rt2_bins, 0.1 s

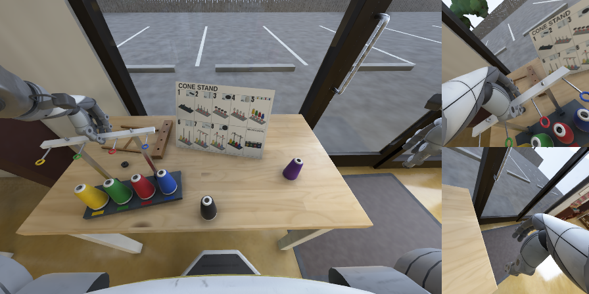R 364 -498 252, -1 0 -100, 64 -77 0, 60, tips 12 12 134, 26 89 136, 7 89 135, -11 43 71. L 431 317 271, 3 0 -100, -99 -17 -3, 17, tips 16 -33 134, 25 -66 136, 7 -66 135, -11 -66 131. Base. Camera 131 -2 549, 67 -1 -74, -2 -100 0

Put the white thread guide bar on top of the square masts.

0 128 128 128 128 128 128 106 128 128 128 128 128 128 128 128 128 128 128 128 128 128 128 128 128 128 209 128 128 128 128 128 128 128 127 128 128 127 128 128 128 128
